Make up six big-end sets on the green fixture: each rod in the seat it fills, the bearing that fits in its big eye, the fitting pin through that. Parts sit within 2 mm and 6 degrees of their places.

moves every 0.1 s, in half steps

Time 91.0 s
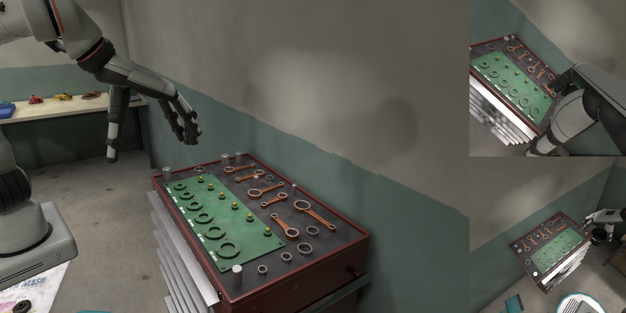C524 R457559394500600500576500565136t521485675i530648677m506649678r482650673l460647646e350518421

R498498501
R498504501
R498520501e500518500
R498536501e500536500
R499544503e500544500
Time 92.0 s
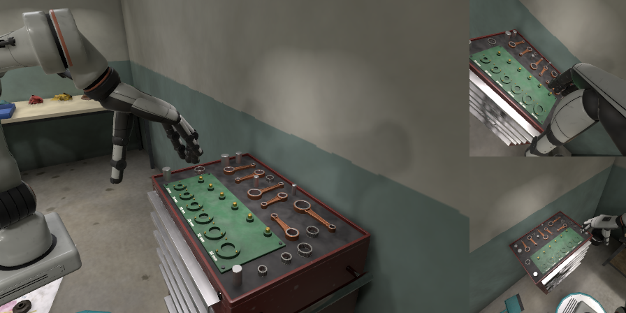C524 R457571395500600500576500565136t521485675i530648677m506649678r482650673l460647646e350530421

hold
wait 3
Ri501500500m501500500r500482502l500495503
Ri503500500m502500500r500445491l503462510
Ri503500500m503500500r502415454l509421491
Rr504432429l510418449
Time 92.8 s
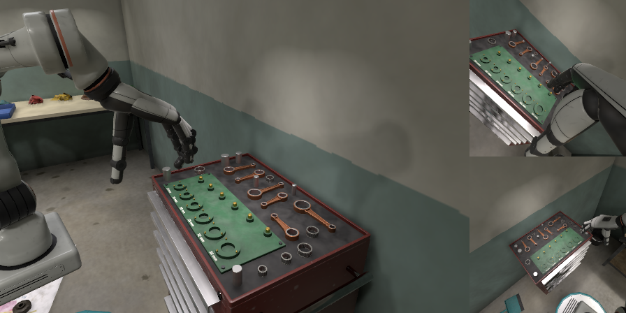C524 R457571395500600500576500565136t521485675i533648677m508649678r483587658l464600655e350530421

Rr502472440l505454435
Rr501495473l500492456
Rl500504485
Rr501500497l501499496
Rr501500497l501499496 B503495496
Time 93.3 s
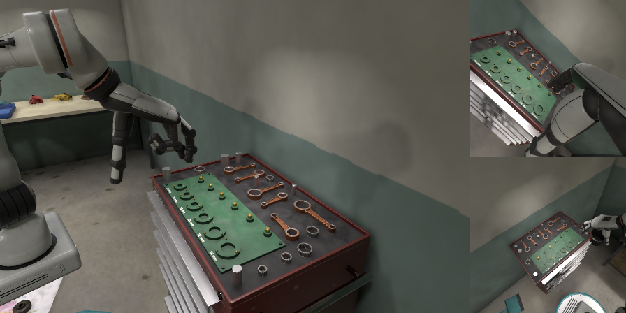C524 R457571395500600500576500565136t521484675i533648677m509649678r486556599l469556589e350530421

Rr500500497l500500497 B509485487
Rr500500497l501501498 B517472476
Rl500500499 B524461467
Rr500501498 B527455461
B528452458
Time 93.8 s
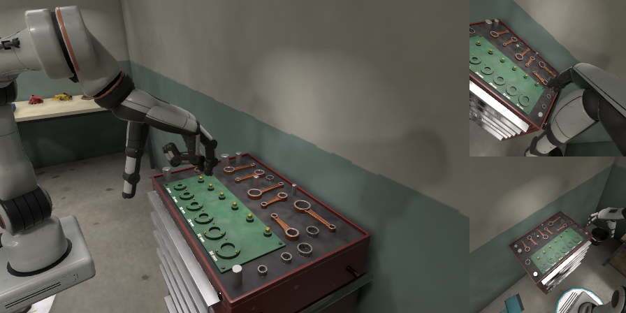C524 R472571376501600500582500557136t521484675i533648677m509649678r486557595l470555585e367530412

Rr500500499 B527454460
B524461466
B517472475
B509484486
hold
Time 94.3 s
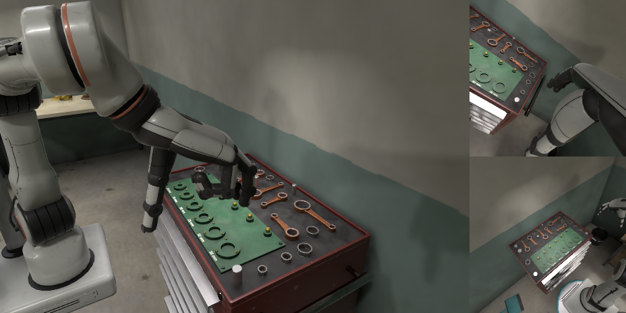C524 R487571352500600501588500548136t521484675i533648677m509649678r486557594l469555585e386530400

hold
hold
hold
hold
hold
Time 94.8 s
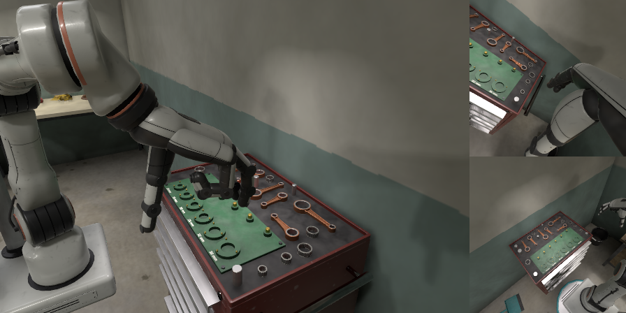C524 R486571352500600500588500548136t521484675i533648677m509649678r486557594l469555585e386530400

hold
R503502512500504500500t500505501i501492501m500494500
R511506526500510500500t500511501i501486501m500489500
R516512542500514500500t500512501i500487500m500488500
R520518551500518500500t500513500i500489500m500488500
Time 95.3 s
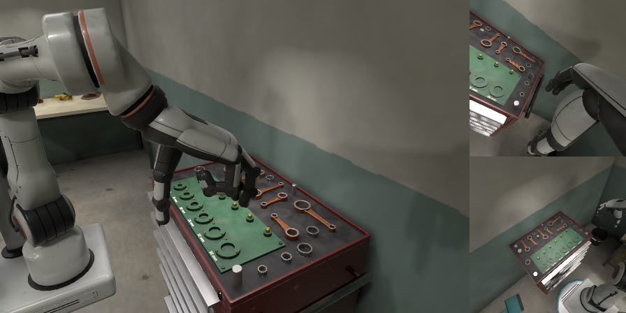C524 R489573359500600501591500541117t522496677i534633678m509637678r486557594l469555585e384529403

R523522556499520498500t500512500i500488500m500488500
R524524558499520498500t500512500i500488500m500488500
R524524558499520498500t500513500i500488500m500488500
R525524555499522498500t500512500i500488500m500488500
R526526557499522498500t500511500i500488500m500488500
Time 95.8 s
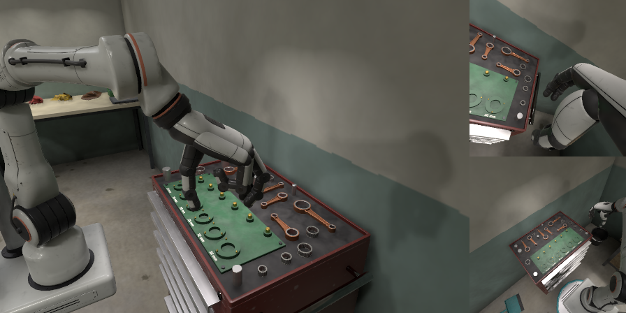C524 R496580374499600500598501522077t522516677i534613678m509617678r486557594l469555585e377529410

R524526558499520498500t500510500i500488500m500488500
R524526558499520498500t500510500i500488500m500488500
R523526556499520498500t500509500i500488500m500488500
R523524556499520498500t500509500i500488500m500488500
R525524555498520497500t500510500i500495500m500488500
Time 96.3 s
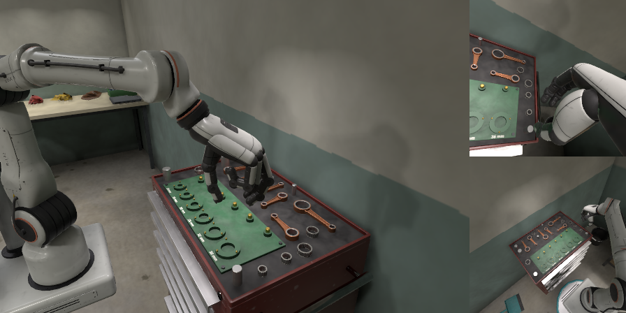C524 R503588389498600500600502502043t522531677i534594678m509597678r486557594l469555585e372529412

R526526557501520497500t500510500i500495500m500495500
R524526558501520497500t500501500i500499500
R524526558499520498500t500507498i499493498m500495498r500500498l501501498
R523526556499520498500t500502500i500499500m500497500r499500500l501500500
R524526553500520500500t500504500r500500501
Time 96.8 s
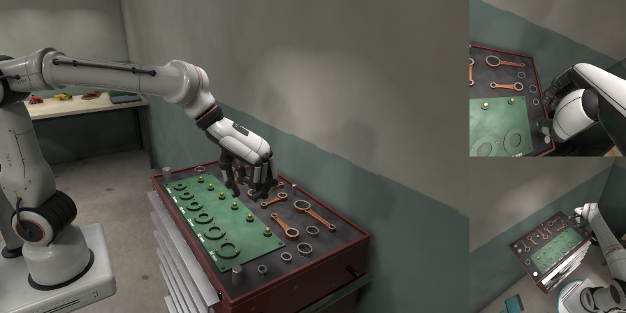C524 R510595404499600500598501482028t522540676i533589678m509590678r486557593l470555584e374529411

R525526555502522499500t500499501m500501501r500500501l500500501
R525524555502520499500t501511498i499495499m500495498r500501498l500501498
R523524556500520500500t500501500i500501500m500501500r500501500l500501500
R525526555500520500500r500500501
R525526555499520498500t499496501m500503501l501499501
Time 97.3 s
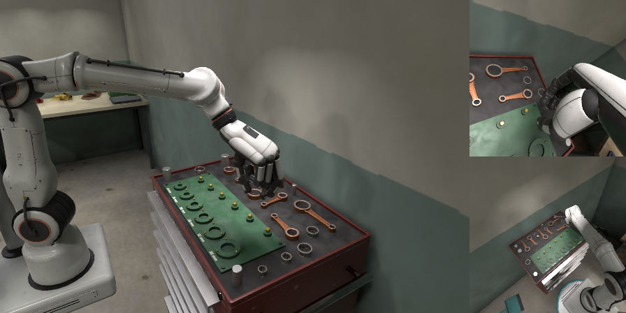C524 R517602419498600500593501463027t522543676i533591678m509591678r486557594l470556585e382529412

R524526553500520500500i500501500
R522526555502520499500
R525526555502520499500
R525526555500520500500
R524526553500520500500
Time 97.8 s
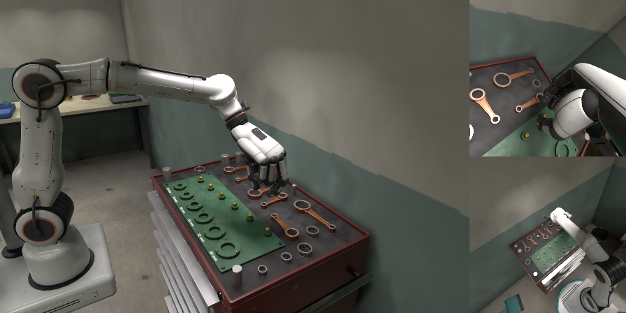C524 R524610435499600501584501445028t521542677i533591678m509591678r486557594l470555585e395531417

R523526556500520500500
R524524553500520500500
R524526553500520500500
R524526553500520500500
R524526553502520499500
